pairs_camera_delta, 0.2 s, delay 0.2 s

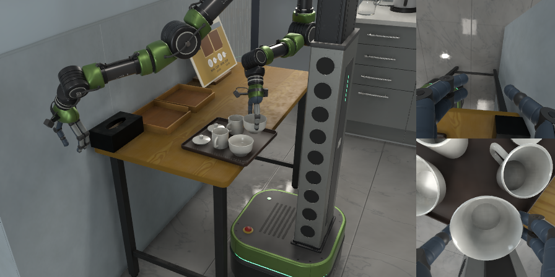R 184 -71 1664, 3 87 48, -4 -48 87, 83, tips 0 -50 145, 12 50 146, -12 50 147. L -432 19 1358, 7 86 50, -87 -19 45, 52, tips 0 36 145, 12 -33 146, -12 -33 146. Base. Camera 826, -3 -88 -48

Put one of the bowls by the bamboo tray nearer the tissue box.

R: position x=-80 y=-47 z=-11 rotation rx=-0.1 ry=-1.4 rz=-0.8 grip=-15 thumb thumb_x=+0 thumb_y=+14 thumb_z=-1 index index_x=+0 index_y=-13 index_z=+0 middle middle_x=+0 middle_y=-12 middle_z=+0 | L: position x=+0 y=+0 z=+0 grip=+1 thumb thumb_x=+0 thumb_y=+0 thumb_z=+0 index index_x=+0 index_y=+0 index_z=+0 middle middle_x=+0 middle_y=+0 middle_z=+0 | base forward=+0 left=+0 turn_left=+0.0
